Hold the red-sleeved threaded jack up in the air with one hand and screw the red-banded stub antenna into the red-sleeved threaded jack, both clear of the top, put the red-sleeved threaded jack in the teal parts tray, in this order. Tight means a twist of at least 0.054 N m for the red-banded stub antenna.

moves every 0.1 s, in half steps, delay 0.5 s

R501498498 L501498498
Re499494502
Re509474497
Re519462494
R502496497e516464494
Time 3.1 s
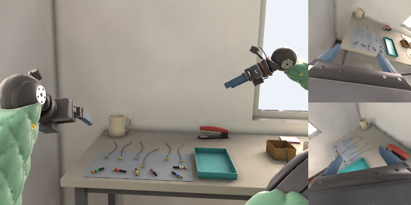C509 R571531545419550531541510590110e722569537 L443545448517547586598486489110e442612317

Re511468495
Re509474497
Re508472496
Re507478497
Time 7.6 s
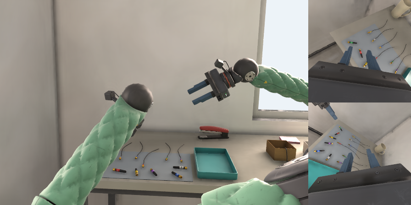C509 R531541530413549507469434569042e696552552 L467571491460573556575491565042e434598372

R474518482511466491500 L508514510496480502500e494458530
R475518483512466489500 L506514509498480503500e497456532
R480522484514466490500 L505514506498480503500e498460530
R483524486513468492500 L507512505498480503500e498464528
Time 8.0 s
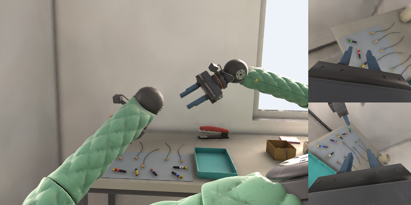C509 R525545527416553489450432553042e688553555 L470575495451574547565494576042e432588378

R486528488510474492500 L507520505498484503500e498466523
R491528492507482493500 L505528506499490502500e500472517
R495516494 L503518502500494500500e498486506
R498504496 L501504498
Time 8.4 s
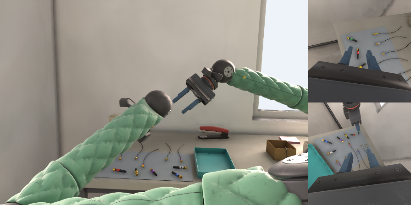C509 R520549524425561474434432532042e678554557 L471578498443573537552498585042e431578384

hold
hold
hold
hold
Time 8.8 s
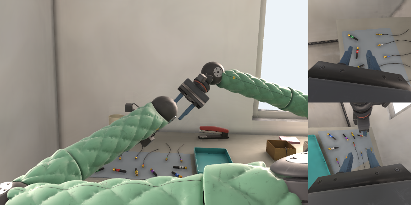C509 R517556522434567466426434515042e672556558 L472584499438573529543500590042e430572388

R501496496
L501496496
R501494496502498501500
hold
R499498497500500500500
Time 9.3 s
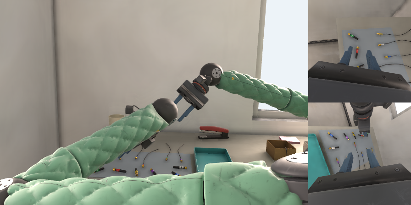C509 R517556522434567466426434515042e672556558 L472584499438573529542500591042e430572388

hold
L497510498500498500482e500500500
R499496497 L493532500500496500500e496490495
L490548500500494500500e495484494
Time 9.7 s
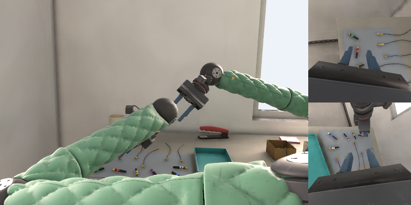C509 R517556522434567466426434514042e672556558 L472584499438573529542500591042e430572387

L493552500498494499500e495484497
L497544498e497480501
L499528497500498500500e497484501
L499512497e497484501
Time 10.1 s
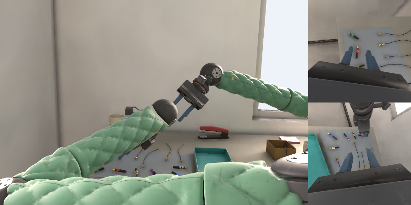C509 R517556522434567466426434515042e672556558 L472587499437573528541500591024e430570387

L501506498e499484504
Le499488504
hold
L499498497
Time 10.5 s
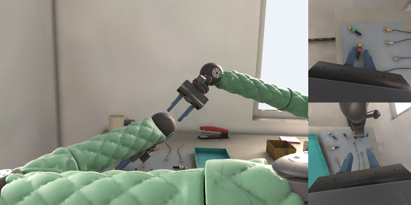C509 R517556522434567466426434515042e672556558 L470597499437573526538501593024e429565386

hold
L499498497501500498476
hold
L499498497500500500500
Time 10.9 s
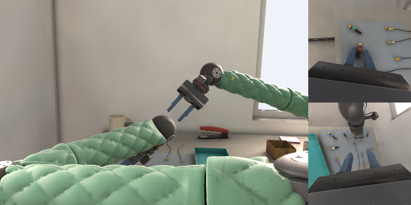C509 R517556522434567466426434515042e672556558 L471598499436573525538501593024e428562386

hold
hold
hold
hold
hold
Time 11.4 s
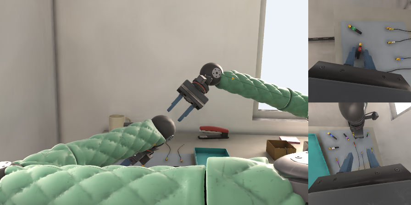C509 R517556522434567466426434514042e672556558 L470598499437573526538500593014e428562386

R485510490503500495500 L501480496505498496500e495478494
R470522484505500489500 L501462491513498492500e493460485
R464526482510500482500 L500448483519496486500e486468464
R468528483513500478500 L499448477524494480500
R468528483513502475500 L498444474528494478500
R469528486513502475500 L501446471528494478500
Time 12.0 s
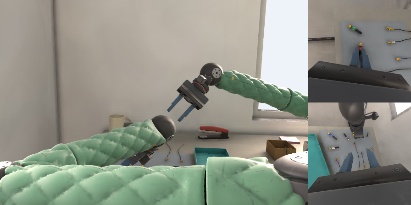C509 R517556522434567466426434514042e670556558 L470598499437573526538500593007e428560385

R470530487514500476500 L499446470526494477500
R470530487514500476500 L498444467524494475500
R471530485513500475500 L500448466523494474500e493502437
R471530485513502475500 L500446466523494474500e494506435
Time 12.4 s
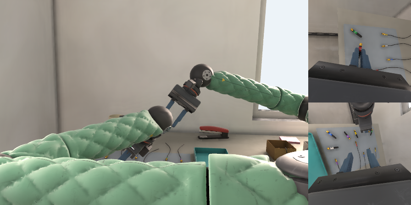C509 R509563519445578471417445510042e656552560 L470588496445576535533481592007e425556375

R473530486513502475500 L500448466523494474500e498522440
R475532487513500475500 L500450466521494473500
R475532490514500476500 L500450466519496472500
R478532490514500476500 L499448463519496472500
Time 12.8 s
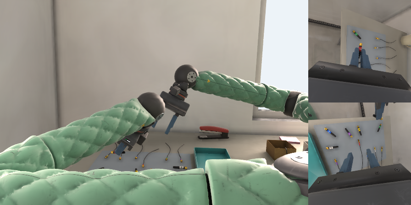C509 R503570516460589480408460506042e641547560 L470576489457577547524459588007e422557361

R480532491514500476500 L501450464518494471500
R480534491513500478500 L502448462516494470500
R486538493510502482500 L501452464512496476500
R492536494506502487500e458506488 L500456468509498484500
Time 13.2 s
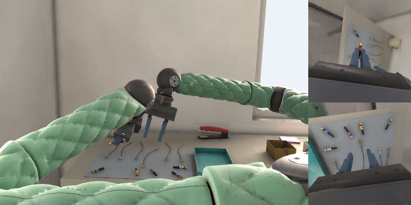C509 R496578513478597488402478503042e625543558 L469566482470576558509442581007e422559346

R497522498503500492500e476506493 L501472481
Re488506496 L503490492501500498500
hold
L502496501
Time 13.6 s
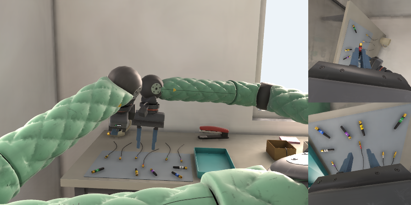C509 R491586512496600498400496502042e611541555 L469555474483573566492432573007e422559333

hold
hold
L504496501
R506496502 L506496502
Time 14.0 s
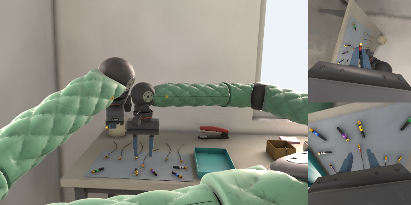C509 R490590511501600500400501503042e609541554 L469551470487572568488430571007e423557329

L506496502
R504498501
R503498499
hold
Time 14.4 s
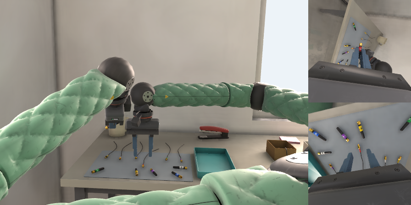C509 R490590511501600500400501503042e609541554 L468551470487572568488430571007e423557329

R503504499502500501482
R502518501
R500530500
R500534500499498502500
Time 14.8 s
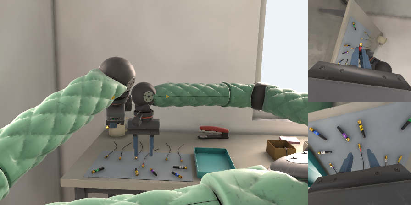C509 R491590511500600500400500503042e609541554 L469551470487572568488430571007e423557330

R502528501
R503522499
R504514498 L504496501
R503506499
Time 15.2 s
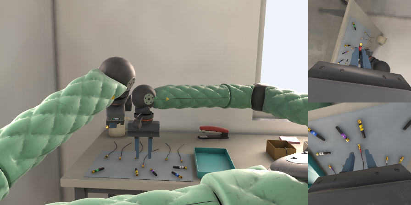C509 R490594511500600501400500503024e609543554 L469551470487572568488430571007e423557330

R502500501
R501498498500500500476
hold
hold
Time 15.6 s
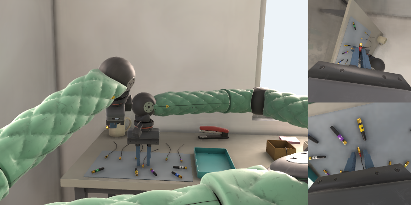C509 R490600511500600500400500502024e609546554 L469551470487572568488430571007e423557330

L503496499
hold
hold
R502480501501506506500 L507482505503500495500
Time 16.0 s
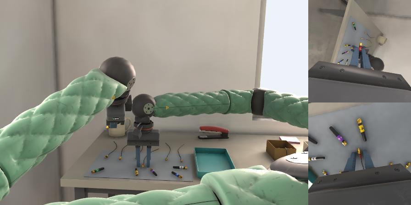C509 R490600511500600500400500502012e609546554 L469551471487572568488430571007e423557330

R502462501502512511500 L511468512506498487500
R500450500503520517500 L516460516510496478500
R500446500502526521500 L516460516512496472500
R501446498503528524500 L516462516513498468500e501510503
R501446498502528526500e527486507 L515462517511498466500
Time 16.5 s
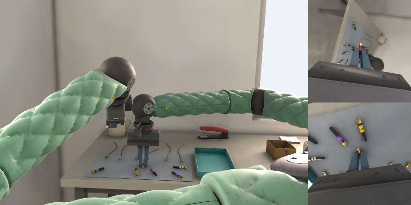C509 R490599511498600501400498504008e610546554 L469550471488571569487430570007e423557330

R504444498499528526500e525490505 L516460516511496466500
R504444498497528525500e527496507 L517460517511498466500
R505446496496526527500 L517462517510498465500
R507446497496526527500 L517464517508498467500
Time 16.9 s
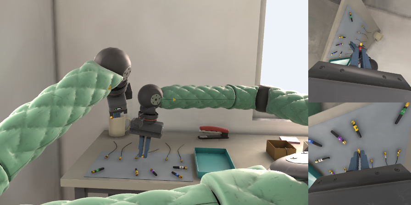C509 R490588511484599504404483521008e615542556 L472542475500567574471429564007e423558332

R508446496496526527500 L519462518507500469500
R508444496493526527500 L519462518507500466500
R508446496492524526500 L517464517505500465500
R509446494492524529500 L517462517504502466500
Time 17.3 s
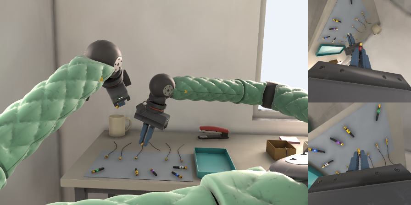C509 R490577511467594508415466541008e623539557 L475534478514559579452434558007e423560334

R511448495491524528500 L521462519504502466500
R512446494491522528500 L522464520502502465500
R512446494488522528500 L520466521501504467500
R512446494488520528500e527508504 L522468520501504467500
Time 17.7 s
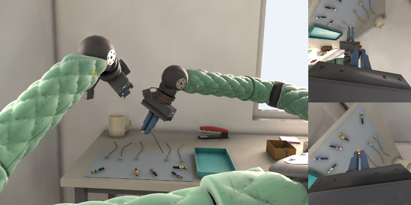C509 R491565510451586512433453558008e629539559 L478526482528550582436447555007e423563338

R515446493487520530500 L523468523500504466500e503524538
R515444493485520529500 L525470524500506466500
R516444491485518529500 L526474523500506466500
R516448491484518530500 L529484525498506467500
